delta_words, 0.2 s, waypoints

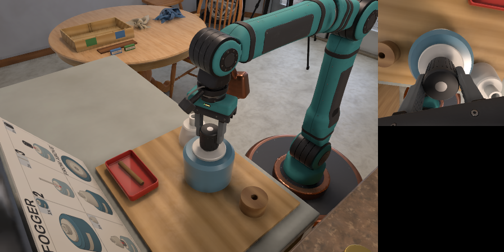R 51 471 539, 0 100 0, -86 0 51, 49. Camera 635, 0 63 77, 100 1 0

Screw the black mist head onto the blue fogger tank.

R down 1 tipaway 0 open 12
